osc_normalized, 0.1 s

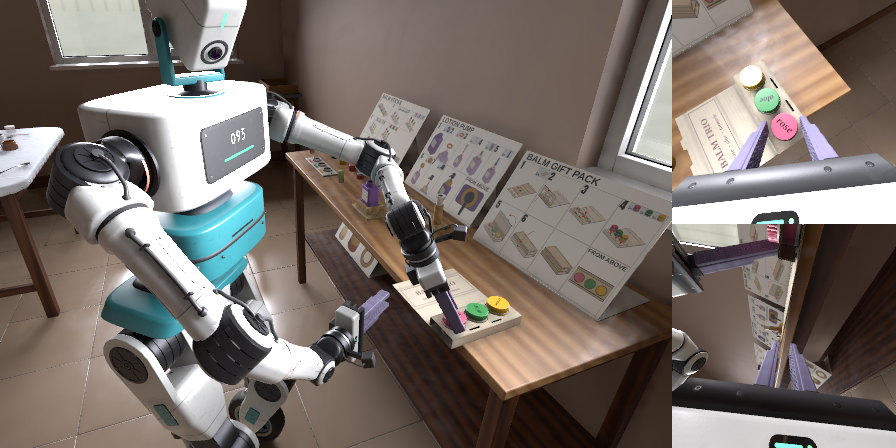R 405 158 0, 28 96 0, 0 0 -100, 19. L 576 102 45, 46 15 -88, 31 -95 0, 59. Base. Camera 572 -641 628, -30 83 -46, 94 34 1

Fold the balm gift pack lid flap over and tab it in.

[0.000, 0.000, 0.000, 0.000, 0.000, 0.000, 0.70, 0.009, 0.000, 0.052, 0.006, 0.015, -0.024, 0.08, 0.000, 0.000, 0.000]
